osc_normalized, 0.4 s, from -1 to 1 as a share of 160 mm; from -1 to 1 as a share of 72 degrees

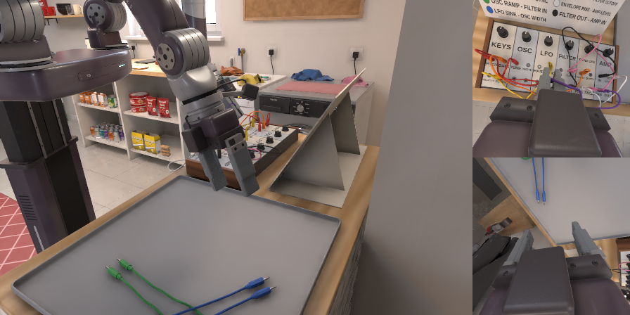R 570 -382 1029, 33 -10 -94, -70 64 -32, 80. L 494 136 992, 60 -26 -76, -39 -92 1, 10. Base. Camera 655 -825 1286, -16 89 -42, 99 16 -3

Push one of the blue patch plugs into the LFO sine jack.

[0.100, -0.124, 0.002, 0.070, 0.012, -0.126, -0.70, -0.013, 0.002, -0.098, 0.000, 0.000, 0.000, 0.99, 0.000, 0.000, 0.000]
